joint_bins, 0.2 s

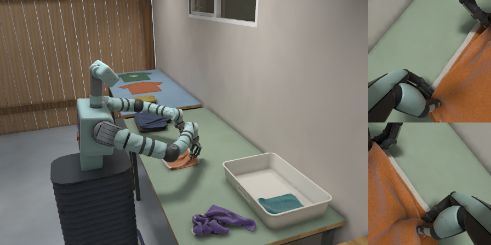R joints 68 30 -53 76 85 -96 71, 564 -68 37, -37 0 -93, 91 19 -36, 0, tips 15 29 106, 18 44 106, 3 38 104. L joints 71 41 -63 80 90 -86 68, 567 118 38, -36 0 -93, -92 18 36, 0, tips 16 -35 103, 17 -53 104, 3 -42 107. Torso joints 226. Base. Camera -59 -1574 939, 33 86 -38, 93 -37 -3

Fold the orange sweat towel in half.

128 125 128 120 127 131 122 0 128 128 128 128 128 128 128 128 128 128 124 128 120 128 130 122 0 128 128 128 128 128 128 128 128 128 128 128 128 128
